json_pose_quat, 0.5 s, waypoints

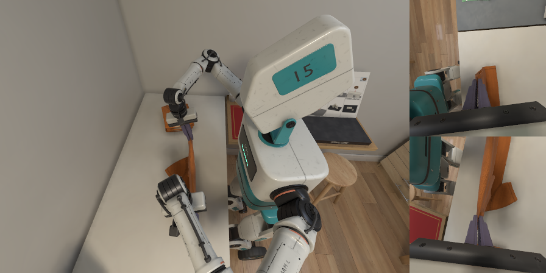R 350 -211 965, -21 0 -98, 98 0 -21, 4. L 350 171 967, -20 0 -98, 98 0 -20, 4. Base. Camera 344 383 1675, -7 -64 -77, -100 9 1
{"right": {"position": [0.350, -0.211, 0.965], "rotation": [0.074, -0.703, -0.703, 0.075], "gripper": 0.004}, "left": {"position": [0.350, 0.171, 0.967], "rotation": [0.070, -0.703, -0.704, 0.071], "gripper": 0.004}, "base": [0.000, 0.000, 0.000]}

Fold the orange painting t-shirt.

{"right": {"position": [0.360, -0.211, 0.958], "rotation": [0.081, -0.702, -0.703, 0.081], "gripper": 0.000}, "left": {"position": [0.359, 0.170, 0.960], "rotation": [0.079, -0.702, -0.703, 0.080], "gripper": 0.000}}
